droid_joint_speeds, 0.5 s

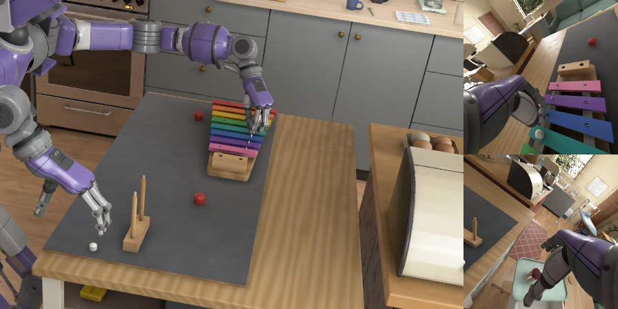R joints 20 70 47 120 78 -98 15, 388 -434 1097, 0 0 -100, 100 0 0, 96, tips 15 -12 123, 21 106 124, 4 106 125, -13 107 122. L joints 106 49 -73 56 105 -66 -47, 640 317 963, 0 0 -100, -67 74 0, 8, tips 14 -36 124, 24 -57 126, 6 -59 125, -10 -43 56. Torso joints 419. Base. Camera 723 -1346 1767, -7 88 -48, 98 14 12

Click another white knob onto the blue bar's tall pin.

[0.00, 0.00, 0.00, 0.00, 0.00, 0.00, 0.00, 0.00, 0.000, 0.000, 0.000, 0.000, 0.000, 0.000, 0.000, 0.000, 0.000, 0.000, 0.000, 0.000, -0.04, 0.01, 0.00, 0.03, -0.03, 0.05, 0.02, 1.00, 0.000, 0.000, 0.000, 0.000, 0.000, 0.000, 0.000, 0.000, 0.000, 0.000, 0.000, 0.000, 0.000, 0.000, 0.000, 0.000]
